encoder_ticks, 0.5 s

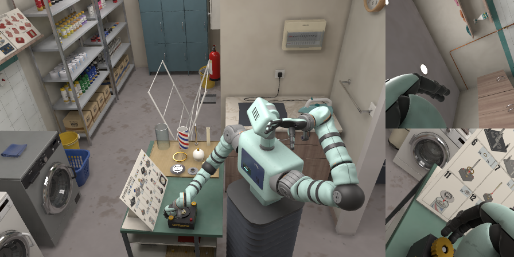R joints 18 21 -34 95 29 -115 121, 442 -223 938, 0 -1 -100, 67 -74 1, 31, tips 13 17 105, 20 61 105, 5 61 106. L joints 160 93 -54 125 138 -132 52, 155 259 1711, 81 54 -21, -58 69 -44, 81, tips 13 10 103, 18 -89 104, 3 -90 105. Torso joints 444. Base. Camera 736 892 2340, -32 -76 -57, -90 42 -6
2258,2292,1664,3128,2377,735,3426,31,13,17,105,20,61,105,5,61,106,3864,3102,1433,3475,3617,542,2641,81,13,10,103,18,-89,104,3,-90,105,444,0,0,2048

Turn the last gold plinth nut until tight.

2340,2625,1447,3205,2502,1377,2781,31,13,17,105,20,61,106,5,62,106,3865,3102,1432,3474,3618,541,2641,81,13,10,103,18,-89,104,3,-90,105,443,0,0,2048
